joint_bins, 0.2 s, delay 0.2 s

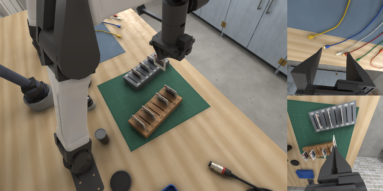R joints 13 23 74 83 88 86, 411 -168 957, 0 4 -100, 96 29 1, 1. L joints 1 25 78 78 91 1, 397 295 926, -1 2 -100, 1 100 2, 75. Camera 190 -535 1340, 22 55 -81, 87 -48 -9

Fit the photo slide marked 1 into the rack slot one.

139 164 75 142 124 140 0 128 128 128 128 128 128 255
